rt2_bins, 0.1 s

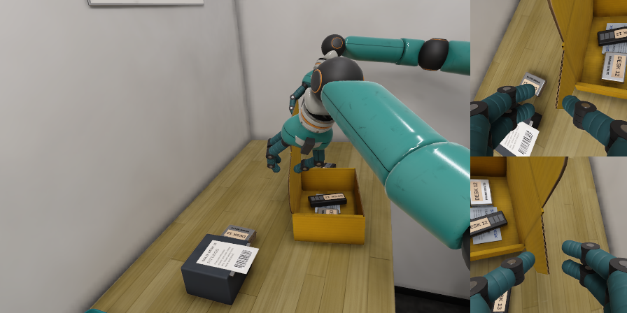R 665 -204 239, 31 54 -79, 93 0 36, 28, tips 0 -23 146, 12 22 147, -12 22 147. L 599 144 241, 49 -37 -79, -86 -37 -35, 28, tips 0 23 145, 12 -22 147, -12 -22 147. Base. Camera 403 706 522, 46 -80 -39, -89 -44 -13

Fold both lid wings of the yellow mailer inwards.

0 128 128 128 128 128 128 199 128 128 128 128 128 128 128 128 128 128 128 128 128 128 128 198 128 128 128 128 128 128 128 128 128 128 128 128
